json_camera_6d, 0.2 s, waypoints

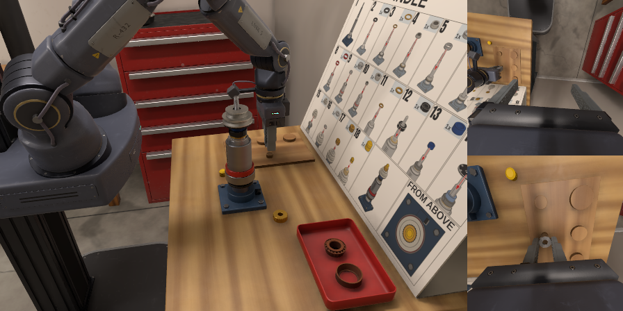R 93 -32 883, 5 85 52, -13 -51 85, 25. L -20 -408 948, 5 86 52, -14 -51 85, 110. Base. Camera 481, -5 -85 -52
{"right": {"position": [0.093, -0.032, 0.883], "rotation": [-0.990, 0.111, -0.082, -0.128, -0.507, 0.852], "gripper": 0.025}, "left": {"position": [-0.020, -0.408, 0.948], "rotation": [-0.989, 0.114, -0.093, -0.139, -0.505, 0.852], "gripper": 0.110}, "base": [0.000, 0.000, 0.000]}

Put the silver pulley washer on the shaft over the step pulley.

{"right": {"position": [0.085, -0.063, 0.854], "rotation": [-0.990, 0.111, -0.083, -0.128, -0.507, 0.852], "gripper": 0.000}, "left": {"position": [-0.020, -0.408, 0.948], "rotation": [-0.989, 0.115, -0.093, -0.139, -0.506, 0.852], "gripper": 0.110}, "base": [0.000, 0.000, 0.000]}
